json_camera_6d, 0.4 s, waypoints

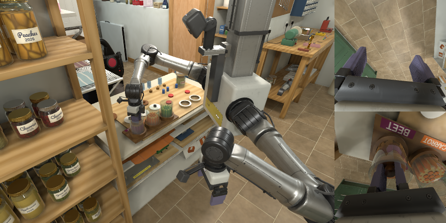R -168 43 1080, -1 83 55, 28 -53 80, 21. L 133 231 614, 0 83 56, -21 -54 81, 94. Base. Camera 756, 0 -83 -56
{"right": {"position": [-0.168, 0.043, 1.080], "rotation": [-0.961, -0.157, 0.226, 0.275, -0.531, 0.801], "gripper": 0.021}, "left": {"position": [0.133, 0.231, 0.614], "rotation": [-0.977, 0.116, -0.180, -0.215, -0.543, 0.812], "gripper": 0.094}, "base": [0.000, 0.000, 0.000]}

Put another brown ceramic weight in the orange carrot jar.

{"right": {"position": [-0.169, 0.036, 1.076], "rotation": [-0.961, -0.157, 0.226, 0.275, -0.532, 0.801], "gripper": 0.042}, "left": {"position": [0.133, 0.231, 0.614], "rotation": [-0.977, 0.116, -0.180, -0.215, -0.543, 0.812], "gripper": 0.094}, "base": [0.000, 0.000, 0.000]}
